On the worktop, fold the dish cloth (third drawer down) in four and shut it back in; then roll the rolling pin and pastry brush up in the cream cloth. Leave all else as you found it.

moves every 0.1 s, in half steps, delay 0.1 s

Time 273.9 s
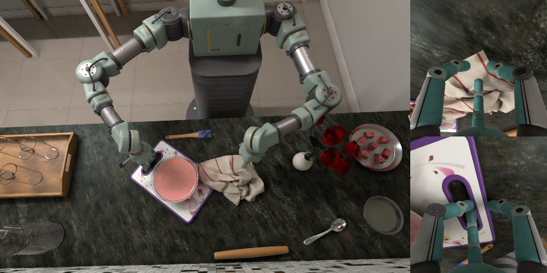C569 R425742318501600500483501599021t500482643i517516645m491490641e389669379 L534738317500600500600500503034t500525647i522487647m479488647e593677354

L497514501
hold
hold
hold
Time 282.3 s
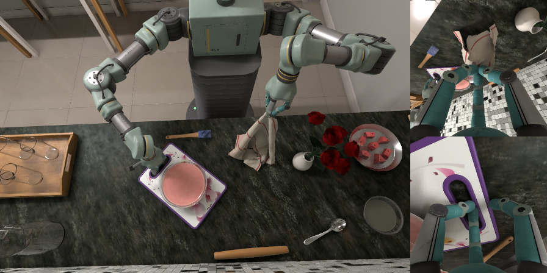C569 R436742314498600501493498600019t500484643i521517646m494492641e397669370 L548679342490595472599506486001t500508647i507496647m493495647e619645372

R519500497498502499500 L500472500492502503500
R526500495 L501460498490502503500
R531502493497504497500 L501448496488504504500
R537502493497504497500 L503436497485504505500
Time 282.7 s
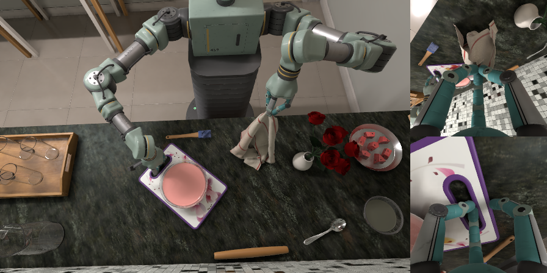C569 R437742314498600501494499600019t500484643i521517646m494492641e398670370 L548675341489594469599507485000t500508647i507496647m493495647e620643373

R542502493497506497500 L503428497482504508500
R550502494497506497500 L504420500480504507500
R556502494499508497500t500515491i471478481m525497483 L504416500477504508500
R561502494499510497500t500516491i470477480m526497482 L506414500477504508500
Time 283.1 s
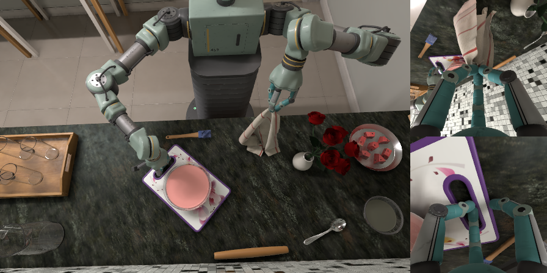C569 R441742313499600500497500600019t500484643i521517646m494492641e400670368 L548665340485591461598508483000t500508647i507496647m493495647e620638375

R564502495499512497500 L507416503477504508500
R567502499499514497500 L509418506477504510500
R568502501499516497500 L510420506477504510500
R570502502498516499500m526497482 L512422509475504509500
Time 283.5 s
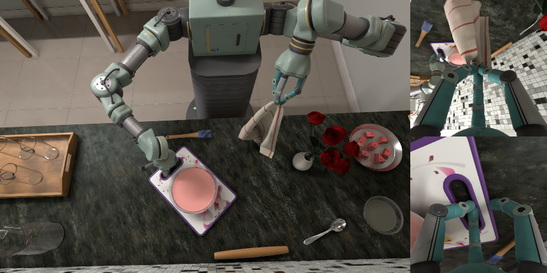C569 R450742312500600500503500600019t500484643i521517646m494492641e405671364 L548652340481585451597510479000t500508647i508496647m493495647e622634379

R570502502498516499500 L512424509477504508500
R572502503498516499500 L512428509477504508500
R571502505499518497500 L512432509480504507500
R571502505499518497500i471477481 L510438508480504507500
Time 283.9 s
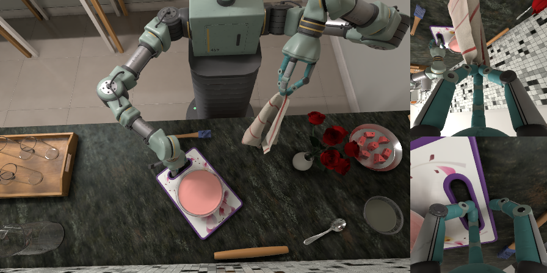C569 R460742312500600500512500599019t500484643i520517646m494491641e410672361 L550640341476577441596512476000t500508647i507496647m493495647e624630383

R573502505501518498500t500513493i475479485m522499487 L508444507483504506500
R572502507500518500500t500512494i476480486 L506452507485504505500
R576502509500518500500t500511494i478481487m520501489 L506462507488502504500
R576502509498520499500t500507497i482483491m516503493 L507472505492502503500
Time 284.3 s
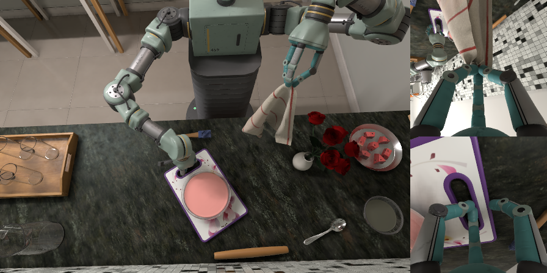C569 R470742313500600500521500598020t500484644i520517646m494491641e416673358 L551631342472570434595513473000t500508647i508496647m493495647e625629386

R577502511499520497500t500503498i487486494m511506497 L505480504
R579502512499520497500t500501499i490488496m508508499 L504486501497500503500
R581502513499520497500t500502499i489488495m508507499 L501492503497500501500
R580502515501520498500t500504498i487488494m510507498 L501496503
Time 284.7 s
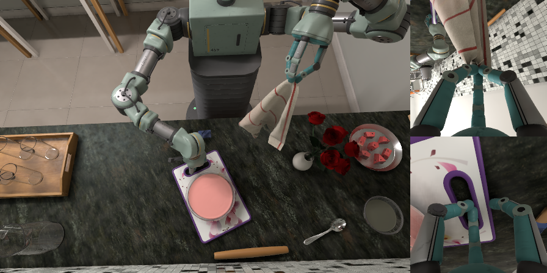C569 R480742314500600500532500595022t500482644i522516646m494491641e423674354 L551627342470567432595513471000t500508647i508496647m493495647e626628387

R578502516500520500500t500505498i484489493m511506497
R574502519500520500500t500506497i483489492
R556502516t500507497i482488492m513505496
Rt500508497i481488491m514505495
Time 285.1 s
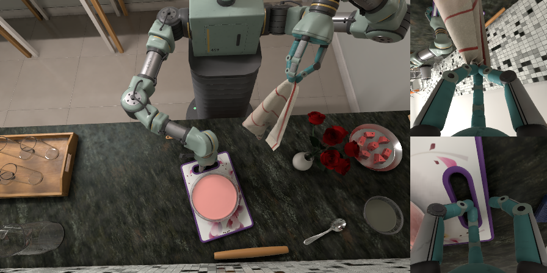C569 R491742316499600500542500591022t500481644i523514646m494491641e431675352 L551627342470567432595513471000t500508647i508496647m493495647e626628387

R519502507499504497500t500508496i480487490m515505494
R509502506t500509496i479487490m516504493
Rt500510495i478486489
Rt500511495m518503492
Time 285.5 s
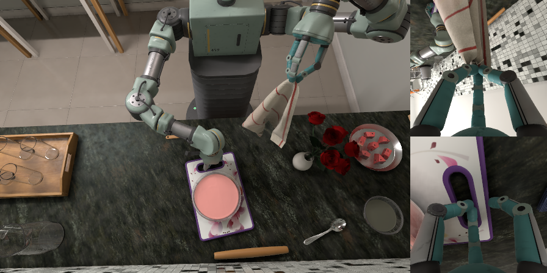C569 R495742316500600499545501589022t500482644i523514646m494490641e434675351 L552627342470567432595513471000t500508647i508496647m493495647e626628387

R499498502500500500500i477485488m519503491
Rt500512495m520502490
hold
Rt500508496i481486491m517504492
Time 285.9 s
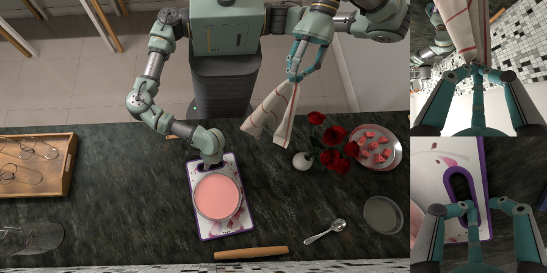C569 R496741317500600499545501589021t500483644i522515646m493490642e434675351 L552627342470567432595513471000t500508647i508496647m493495647e626628387

Rt500504498i487489494m512506496
Rt500500499i492493497m508509499
Rt500498500i494494498m506510501
Rm505510501
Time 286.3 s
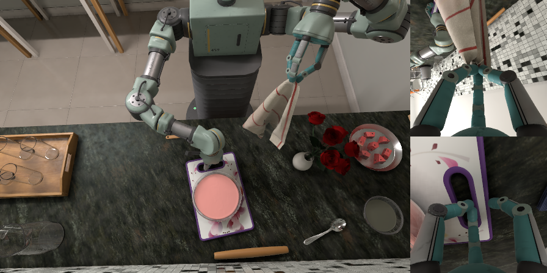C569 R495741317500600499546501589022t500482645i522515646m493491642e434675351 L552627342470567432595513471000t500508647i508496647m493495647e626628387

Ri493493497
hold
Rt500501500
hold
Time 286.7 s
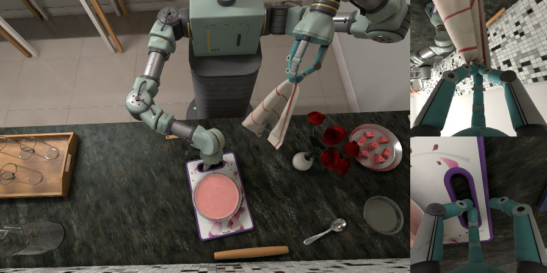C569 R495741316500600499546501589023t500480645i522516647m492492642e434675351 L552627342470567432595513471000t500508647i508496647m493495647e626628387

hold
hold
hold
hold
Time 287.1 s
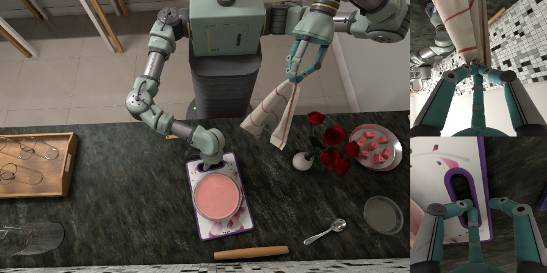C569 R495741316500600499546501589023t500480645i522516647m492492642e434675351 L552627342470567432595513471000t500508647i508496647m493495647e626628387

hold
hold
hold
hold
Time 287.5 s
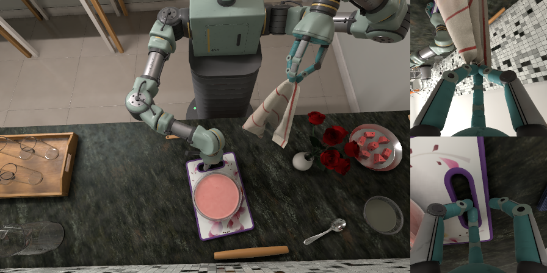C569 R495741316500600499546501589023t500480645i522516647m492492642e434675351 L552627342470567432595513471000t500508647i508496647m493495647e626628387

hold
hold
hold
hold
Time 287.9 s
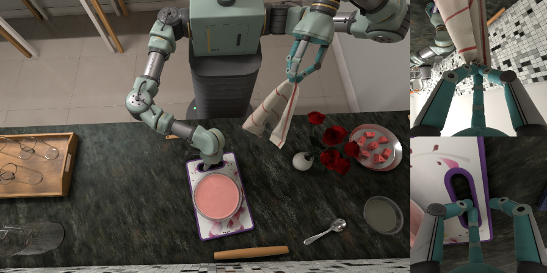C569 R495741316500600499546501589023t500480645i522516647m492492642e434675351 L552627342470567432595513471000t500508647i508496647m493495647e626628387

hold
hold
hold
hold
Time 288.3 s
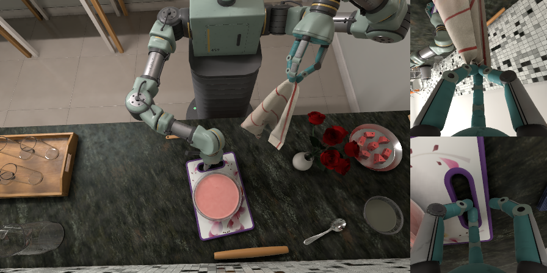C569 R495741316500600499546501589023t500480645i522516647m492492642e434675351 L552627342470567432595513471000t500508647i508496647m493495647e626628387

hold
hold
hold
hold
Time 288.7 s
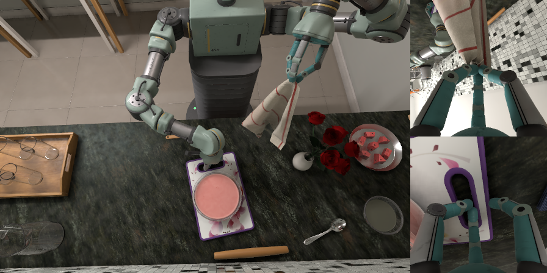C569 R495741316500600499546501589023t500480645i522516647m492492642e434675351 L552627342470567432595513471000t500508647i508496647m493495647e626628387

hold
hold
hold
hold
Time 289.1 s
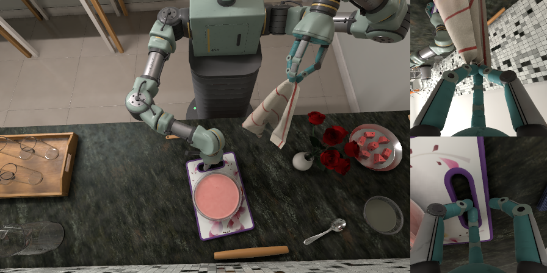C569 R495741316500600499546501589023t500480645i522516647m492492642e434675351 L552627342470567432595513471000t500508647i508496647m493495647e626628387

hold
hold
hold
hold
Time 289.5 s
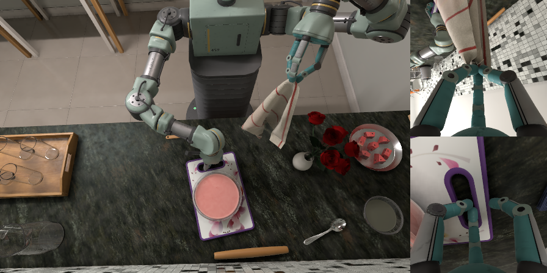C569 R495741316500600499546501589023t500480645i522516647m492492642e434675351 L552627342470567432595513471000t500508647i508496647m493495647e626628387

hold
hold
hold
hold
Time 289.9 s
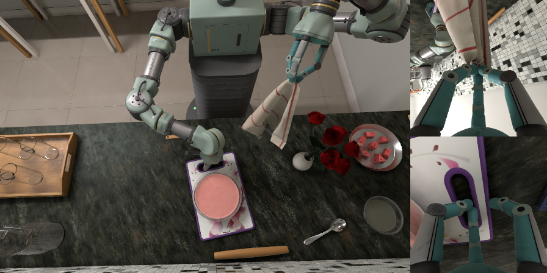C569 R495741316500600499546501589023t500480645i522516647m492492642e434675351 L552627342470567432595513471000t500508647i508496647m493495647e626628387

hold
hold
hold
hold
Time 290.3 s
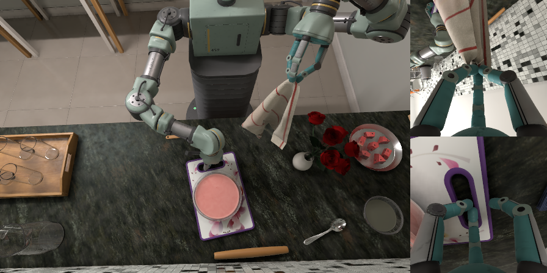C569 R495741316500600499546501589023t500480645i522516647m492492642e434675351 L552627342470567432595513471000t500508647i508496647m493495647e626628387

hold
hold
hold
hold
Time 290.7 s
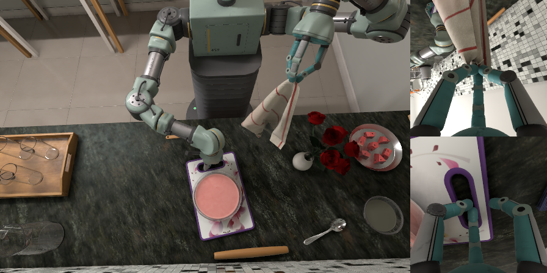C569 R495741316500600499546501589023t500480645i522516647m492492642e434675351 L552627342470567432595513471000t500508647i508496647m493495647e626628387

hold
hold
R499498502
hold
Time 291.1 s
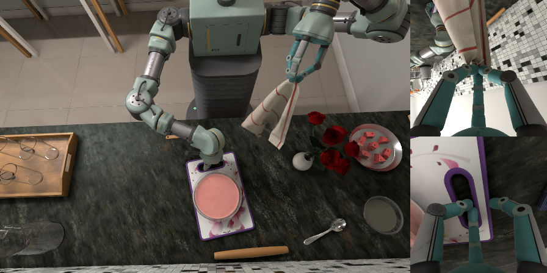C569 R495741316500600499546501589023t500480645i522516647m492492642e434675351 L552627342470567432595513471000t500508647i508496647m493495647e626628387

hold
hold
hold
hold
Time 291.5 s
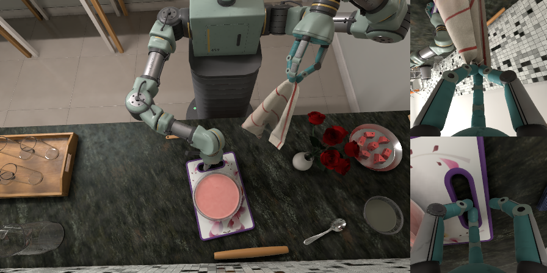C569 R495741316500600499546501589023t500480645i522516647m492492642e434675351 L552627342470567432595513471000t500508647i508496647m493495647e626628387

hold
hold
hold
Rt500499500i494493497m503507501
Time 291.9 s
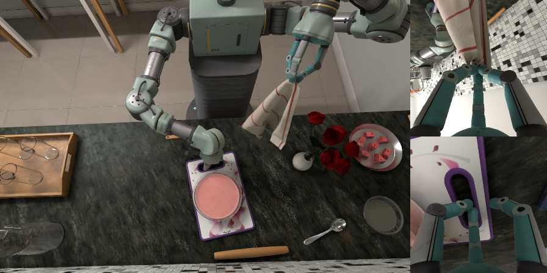C569 R495741316500600499546501589023t500480645i522516647m492492642e434675351 L552627342470567432595513471000t500508647i508496647m493495647e626628387

Rt500494501i499496499m494512503
Rt500488502i505499500m482519505
Rt500487501i508501500m479521504
R499498504t500491501i508500500m478522504
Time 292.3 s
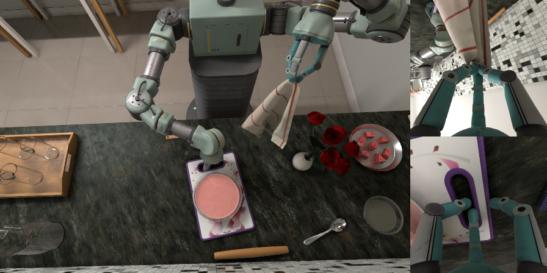C569 R495741316500600499546501589029t500474646i523517647m487497643e434675351 L552627342470567432595513471000t500508647i508496647m493495647e626628387

Ri506501500m482520502
Ri502500500m488517500
Rm492513500
R499498504t500498500i499500500m496511500
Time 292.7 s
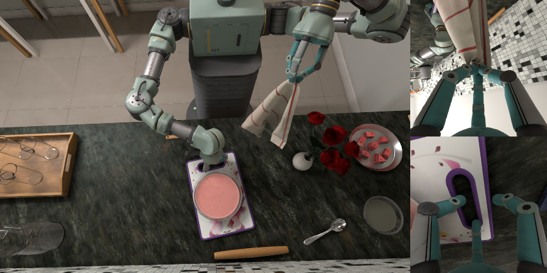C569 R495741316500600499546501589055t500467647i531517647m465515646e434675351 L552627342470567432595513471000t500508647i508496647m493495647e626628387

R500494504t500497500m498511501
R500484504m500510501
R502468505t500499500i497498499m502505501
R499454504t500508498i488493496m511497498
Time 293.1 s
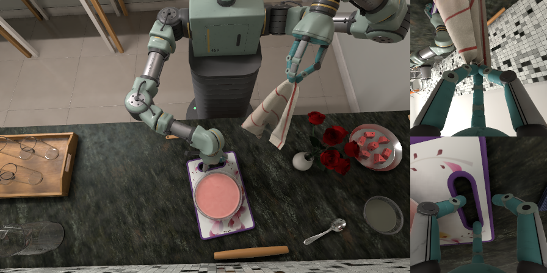C569 R495741316500600499546501589057t500467646i530517647m463518646e434675351 L552627342470567432595513471000t500508647i508496647m493495647e626628387

R490444503499502497500t500519494i478487491m524488493
R474440496496508494500t500526490i471483484m532480486
R455446493496516490500t500496503i504503504m497501503
R435456489493522484500t500493506i508505508m493503506
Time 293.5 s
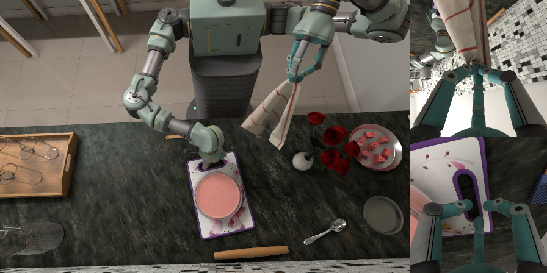C569 R494734316501600498547501588015t500484641i510506639m484510640e432670351 L552627342470567432595513471000t500508647i508496647m493495647e626628387

R420464485493528480500t500493506i510506509m492504507
R410472482492532477500i501500502m500500502
R411478475493532476500t500505501i497498501m503499501
R417484465491532475500t500506500i496498500m503498500
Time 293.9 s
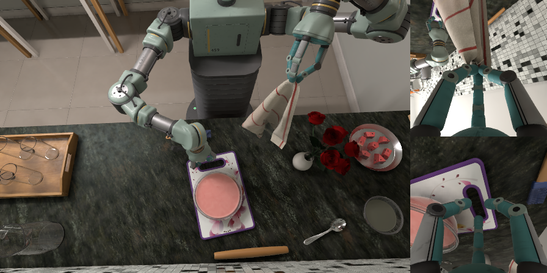C569 R484728314510599494558499581028t500478646i517510646m479512646e419670356 L552627342470567432595513471000t500508647i508496647m493495647e626628387

R429492452491530475500t500506500i496498500m504498500
R441500438491528475500t500506500i495498500m504497500
R452508425493524474500t500505500i496498500m504498500
R460512417493522474500t500505500i496497500m504498500
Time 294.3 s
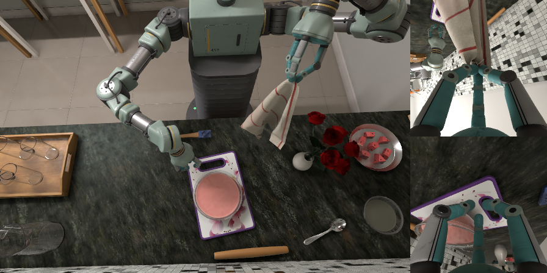C569 R473726307521597487570494571017t500485647i513508647m483510646e408674362 L552627342470567432595513471000t500508647i508496647m493495647e626628387

R463514414491522473500t500505500i496497500m504498500
R466516413491522473500t500505500i496497500m504498500
R466516413491522473500t500505500i495497500m504497500
R469516415491520473500t500505500i495497500m504497500
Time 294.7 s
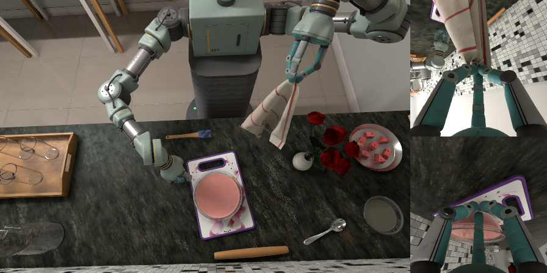C569 R467728293533592481577485562006t500491647i508505647m487508647e408679363 L552627342470567432595513471000t500508647i508496647m493495647e626628387

R476518419493520476500m504497500
R484522427493516480500t500503499m505498500
R495526438495514485500m505498500
R504530446496510488500m505497499
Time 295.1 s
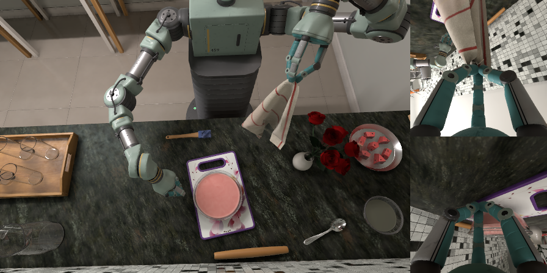C569 R463731280543586474580476555000t500494648i506504648m491505647e412684361 L551627342470567432595513471000t500508647i508496647m493495647e626628387

R513532451t500505497i494496496m504498497
R517534457498506493500i493496496m504498497
R521532459498506495500t500506497i493495496m504498497
R522530466500506496500i493495496m505497497
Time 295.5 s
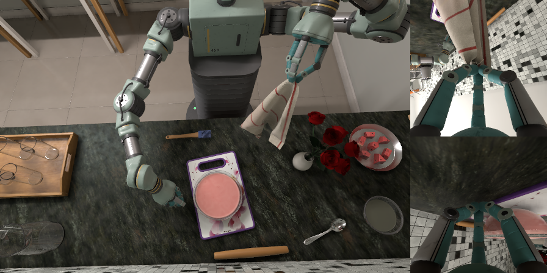C569 R465737270547583471581472551000t500494647i506504648m492505647e423688356 L552627342470567432595513471000t500508647i508496647m493495647e626628387

R526524474500504496500
R531518487
R534508501t500505497i493496496
R539504511
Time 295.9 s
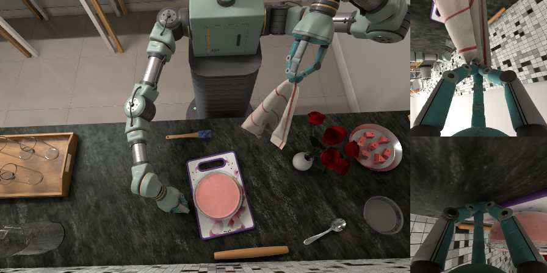C569 R468741265549582470582470550000t500494647i506504648m493504647e430689354 L552627342470567432595513471000t500508647i508496647m493495647e626628387

R540500518t500508496i490493493m508495495
R541500521t500517490i479487484m519489486
R542500523t500526483i469481472m529483475
R543498521t500526482i468480471m529483475
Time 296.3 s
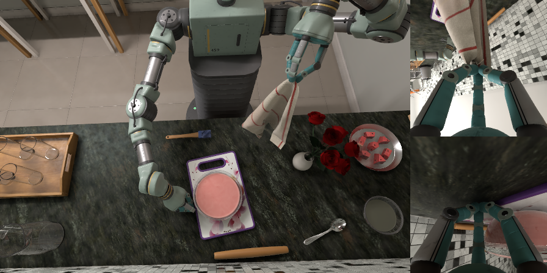C569 R474742267548582469582470550000t500495647i505504647m493504646e430690354 L552627342470567432595513471000t500508647i508496647m493495647e626628387

R552498525i469482472
R552498525
R551498524
R547498523
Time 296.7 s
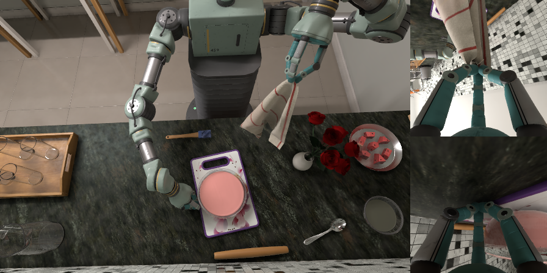C569 R480742269548582469582471549000t500495647i505503647m494503645e429691355 L551627342470567432595513471000t500508647i508496647m493495647e626628387

R545498522t500521486i474485479m523487482
R543498521t500515491i481490486m516492489
R541498521t500508495i490495493m508497495
R541498521t500503498i496499498m502500499
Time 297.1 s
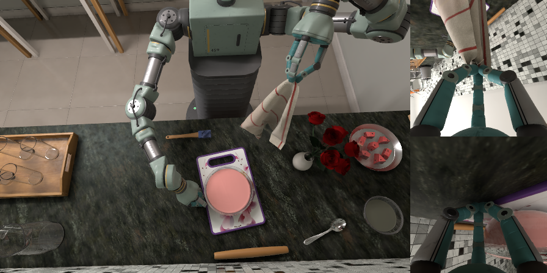C569 R486742272548582469582471549000t500494647i505503647m494503645e429692355 L551627342470567432595513471000t500508647i508496647m493495647e626628387

R544500520t500503498m502500499
R542500519
R540500518i495500497
R534500518t500503498
